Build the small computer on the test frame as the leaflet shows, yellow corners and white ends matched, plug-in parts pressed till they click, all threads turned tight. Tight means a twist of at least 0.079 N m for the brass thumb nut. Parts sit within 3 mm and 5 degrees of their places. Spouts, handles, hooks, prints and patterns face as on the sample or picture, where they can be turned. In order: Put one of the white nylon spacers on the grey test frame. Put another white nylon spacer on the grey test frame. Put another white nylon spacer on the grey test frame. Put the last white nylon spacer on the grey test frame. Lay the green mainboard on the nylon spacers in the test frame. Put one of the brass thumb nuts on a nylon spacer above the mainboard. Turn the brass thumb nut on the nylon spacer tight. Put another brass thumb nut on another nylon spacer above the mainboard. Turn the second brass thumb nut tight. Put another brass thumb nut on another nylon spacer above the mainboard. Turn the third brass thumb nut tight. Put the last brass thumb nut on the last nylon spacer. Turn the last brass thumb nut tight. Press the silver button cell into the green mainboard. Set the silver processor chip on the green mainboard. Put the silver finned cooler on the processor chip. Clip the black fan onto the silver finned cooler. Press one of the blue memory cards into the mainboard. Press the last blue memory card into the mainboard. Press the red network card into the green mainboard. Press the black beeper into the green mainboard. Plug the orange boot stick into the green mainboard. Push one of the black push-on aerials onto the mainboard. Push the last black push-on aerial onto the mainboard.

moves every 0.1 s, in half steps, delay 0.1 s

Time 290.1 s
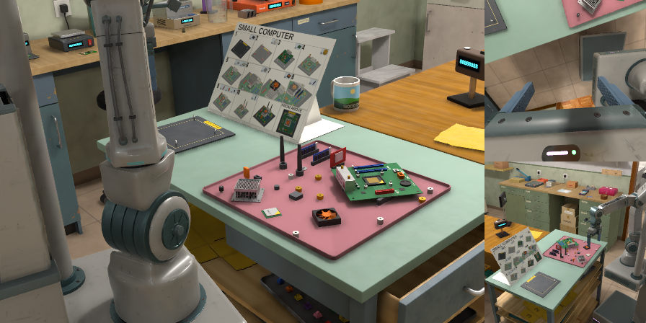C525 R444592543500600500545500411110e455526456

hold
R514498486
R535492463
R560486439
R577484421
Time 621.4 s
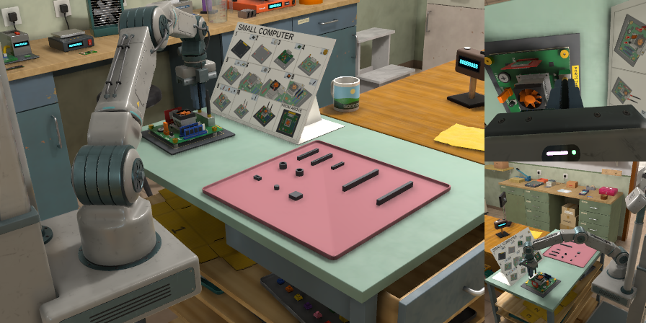C525 R462646656501600501582499557010e443570572

R501500497498500501507
hold
hold
R500482500
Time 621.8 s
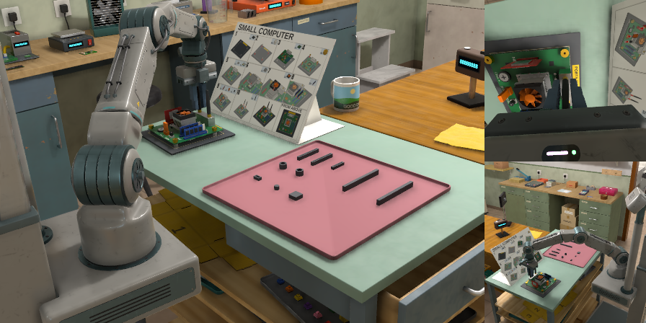C525 R462646656501600500582500557017e443570572

R500452500
R500418500
R500396500
R495390487e488472479
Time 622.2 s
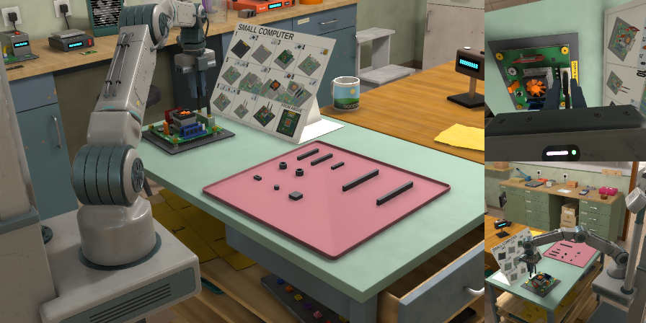C525 R462635656501600500582500557017e443568571

R484398463e481446462
R471412434500500500540e475418435
R465426413500500500540
R460434400500500500538
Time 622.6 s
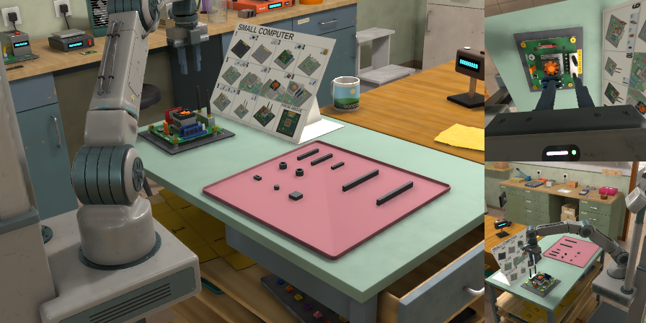C525 R459615647501600500582499557048e440558563

R459438398
R463446407
R470458426
R480474452
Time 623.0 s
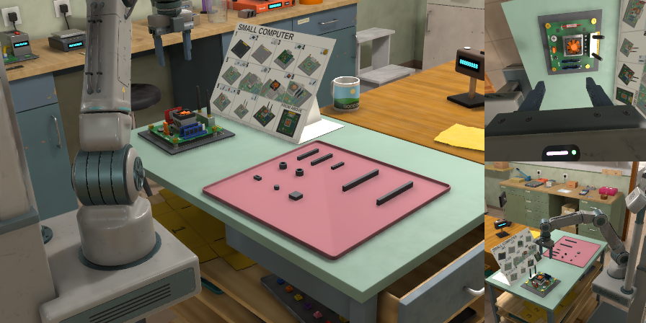C525 R450603627501600501582499557071e435540542

R492488479
hold
hold
R500500500
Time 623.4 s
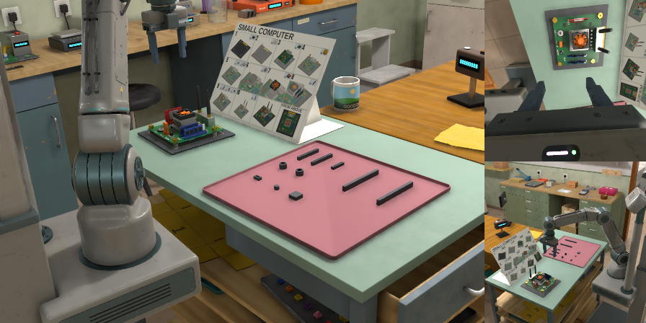C525 R449601623501600500582499557071e434537536

hold
hold
hold
hold
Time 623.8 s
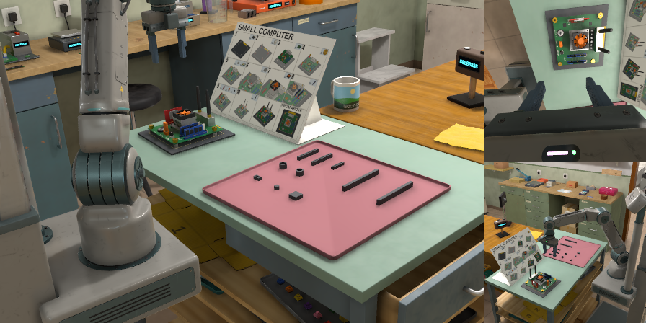C525 R449600623501600500582499557071e434537536

hold
hold
hold
hold
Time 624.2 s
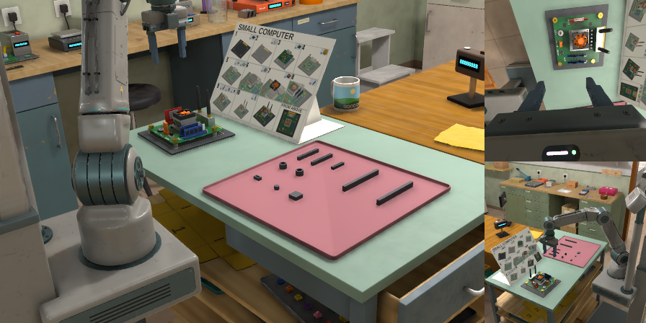C525 R449601623501600500582499557071e434537536

done
